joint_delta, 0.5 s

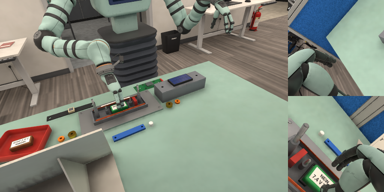R joints 32 44 -42 98 47 -77 72, 510 -226 907, 0 -1 -100, 100 0 0, 40, tips 12 13 104, 17 65 105, 3 67 105. L joints 17 17 18 128 74 -140 54, 414 328 1054, 0 0 -100, -100 0 0, 81, tips 13 10 103, 18 -89 104, 3 -90 105. Torso joints 358. Base. Camera 1010 -301 1293, -75 27 -60, 40 91 -9

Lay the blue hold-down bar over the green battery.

R615422491253528604363499t500501500i500500500m500499500 L499500500501501499500500 B500500500
